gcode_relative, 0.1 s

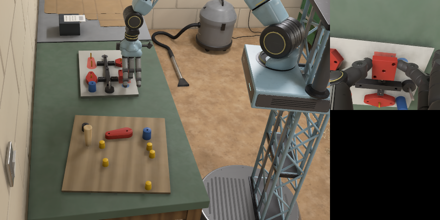R 670 -184 920, 4 1 -100, -26 97 -1, 48, tips 0 -38 175, 30 107 171, 0 34 178, -30 97 175. Base. Camera 540 1535 2031, -3 -79 -61, -100 -3 9

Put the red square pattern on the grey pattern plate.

G91 G1 X-0.4 Y-0.1 Z-3.7 A0.0 B0.0 C0.0 S33.7
